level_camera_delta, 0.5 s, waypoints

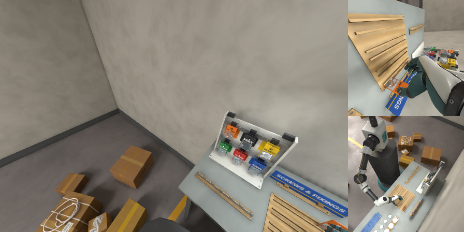R 639 647 65, 44 75 50, -85 18 49, 59, tips 15 10 124, 21 84 125, 4 84 126, -13 84 122, -28 86 110. Base. Camera 751, 0 60 80, 100 0 0

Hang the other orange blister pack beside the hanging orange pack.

R541567538500500500501t500500500i500500500m500500500r500500500l500500500 B500500500
